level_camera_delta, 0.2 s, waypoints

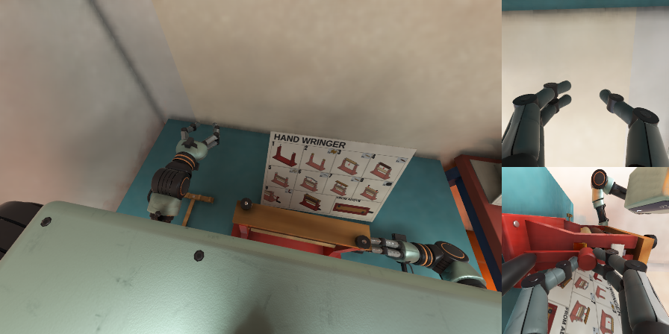R 315 570 59, -99 0 16, -1 -100 -9, 16, tips 0 -16 143, 12 18 147, -12 15 147. L -152 464 410, 21 19 96, -97 -7 22, 42, tips 0 30 145, 12 -29 146, -12 -29 147. Base. Camera 692, 0 87 49, 100 0 0

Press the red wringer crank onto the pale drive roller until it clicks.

R503498498500499501485t500518492i500484494m500485494 L500500499500500500501t500501500i500500500m500500500 B500500500
